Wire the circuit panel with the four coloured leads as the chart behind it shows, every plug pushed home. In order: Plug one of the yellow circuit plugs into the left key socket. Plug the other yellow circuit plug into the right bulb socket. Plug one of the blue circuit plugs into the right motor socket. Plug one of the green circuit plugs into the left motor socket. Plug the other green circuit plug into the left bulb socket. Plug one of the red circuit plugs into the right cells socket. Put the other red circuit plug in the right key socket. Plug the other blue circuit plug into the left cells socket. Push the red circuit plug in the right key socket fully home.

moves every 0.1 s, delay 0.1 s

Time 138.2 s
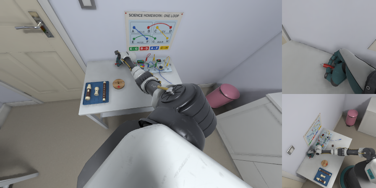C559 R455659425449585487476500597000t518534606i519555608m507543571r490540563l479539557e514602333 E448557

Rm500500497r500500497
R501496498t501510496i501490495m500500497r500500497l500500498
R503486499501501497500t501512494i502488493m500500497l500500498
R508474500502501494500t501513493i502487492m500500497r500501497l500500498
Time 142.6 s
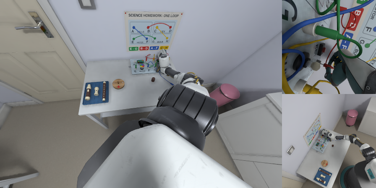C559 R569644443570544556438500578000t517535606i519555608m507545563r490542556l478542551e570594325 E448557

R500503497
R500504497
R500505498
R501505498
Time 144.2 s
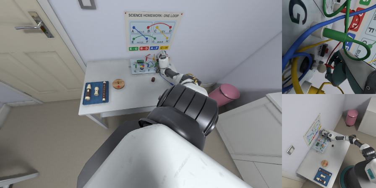C559 R569646443570544556438500578000t516535606i519556609m507545563r490542556l478542551e569595325 E448557

R500487498
R500488499
R499492498t501511495i502488493r500501500
Rt501507497i501492495r500501499
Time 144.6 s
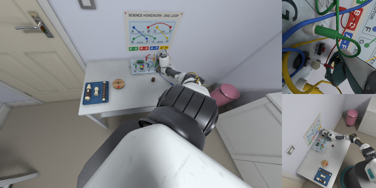C559 R569643443570544556438500578000t517535606i519555609m507545563r490542556l478542551e571592325 E448557

Rt501506498i500493496
Ri500493496
hold
hold
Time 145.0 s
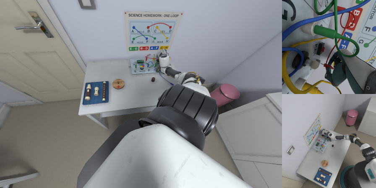C559 R569643442570544556438500578000t517534606i519555609m507545563r490543555l478542551e571592325 E448557

R500497498
R501497498t501507497i501492496
R501498498500500499500
R501501499t502508496i502492495
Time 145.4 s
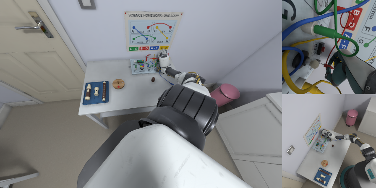C559 R569643442571544556438500578000t517534606i518555609m507545563r490543555l478542551e571592325 E448557

R500503498i502491495
R499503498
R498503497t501509496
R498504498t502510496i502490494
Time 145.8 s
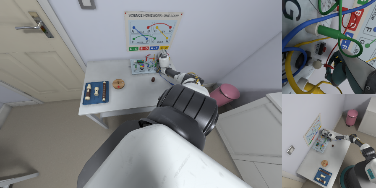C559 R569644443571543556438501578000t516535606i519555609m507545563r490543555l478542551e570593325 E448557

R499506498t503511495i502488493
R501507497t503512494i500487492
R501505497t503514493i498487491
R500502498t503513493i502487491
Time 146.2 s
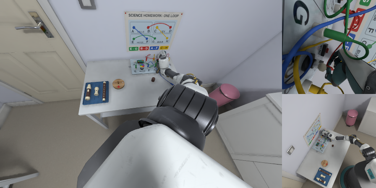C559 R569647442571544555438501578001t516534607i520555610m507545563r490543555l478542551e569595324 E448557

R499501498t502509496i501491494
R500501498t502508496i501492495
hold
R500499499
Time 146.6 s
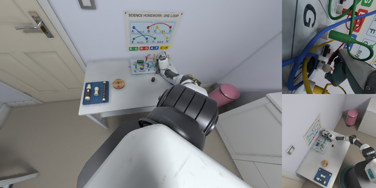C559 R569648442571544556438501578001t517534607i520555609m507545563r490543555l478542551e568596324 E448557

hold
hold
hold
hold
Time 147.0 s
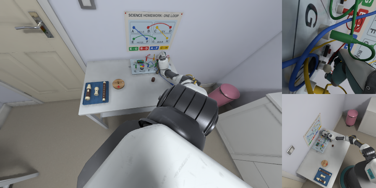C559 R569648442571544556438501578001t517534607i520555609m507545563r490543555l478542551e568596324 E448557

hold
R498487498500501501500
R495475497500502502500
R487460495500506507500
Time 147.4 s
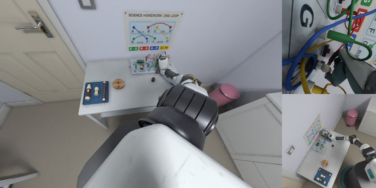C559 R569644441571545555439500579001t517534607i520555609m507545563r490543555l478542551e571594324 E448557

R478452493499510512500
R467449491498512515500i500492495
R458451488497512515500t502510495i501490494
R451456486496511514500t502511494i502489493
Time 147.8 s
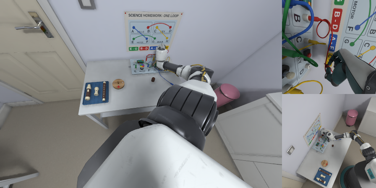C559 R557628438569558544451492587000t518539605i520550606m507545563r490543555l478542551e576579330 E448557

R447462485495509513500t501508496i501493496
R444469484494508512500t501509496i501492496
R452478486495505510500t502511495i502491495
R471488492t502511494i501490494
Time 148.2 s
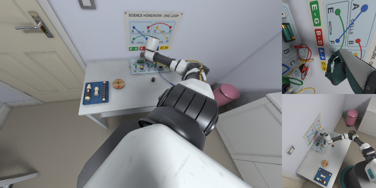C559 R537616433562571533462491592000t518539605i520549606m507545563r490543555l478542551e568585333 E448557

R491495497t502512494
R501499499500501500500
Rt502510495i502493495m500501498r499501499l500501499
Rt501504498i501497498m500501497r499501498l500501498
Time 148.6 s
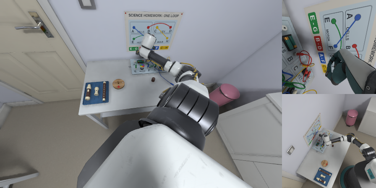C559 R534616432561572532463491592000t517540606i520549607m507545562r490543555l478542550e565588333 E448557

Rt500501499i500500499m500501499r500501499l500501499
Rt500499499i500503500m500500502r500500501l500500501
Rt500493501i499510501m500499505r500498506l501498505
Rt500488502i498515501m500498508r500497509l502497508
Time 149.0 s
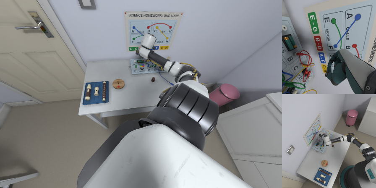C559 R535616432561572532463491592000t517538605i519554607m507545563r490543556l478542551e565588333 E448557

Rt500488501i498514501m499498511r500498506l501498506
Rt500493500m500499508
Rm500500505r500500502l500500502
hold
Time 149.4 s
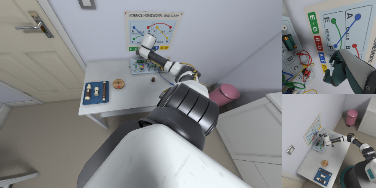C559 R535616432561572532463491592014t517527607i517567608m507543573r490541563l479540558e565588333 E448557

Rr500500502l500500502
Rt500501500i500499500r500500502
hold
Rr500499501l501499501
hold
R500497499
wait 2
R500498498
